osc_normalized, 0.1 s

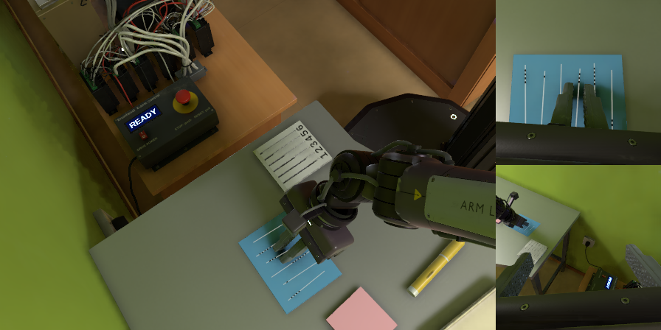R 403 -31 1211, 30 82 -49, 95 -22 22, 110. L 303 456 798, 41 39 -82, 69 -73 0, 12. Camera 258 608 1516, 18 -36 -91, -96 -25 -9

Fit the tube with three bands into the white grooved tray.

[0.000, 0.000, 0.000, 0.000, 0.000, 0.000, -1.00, -0.001, 0.001, -0.001, 0.000, 0.000, 0.000, 1.00]
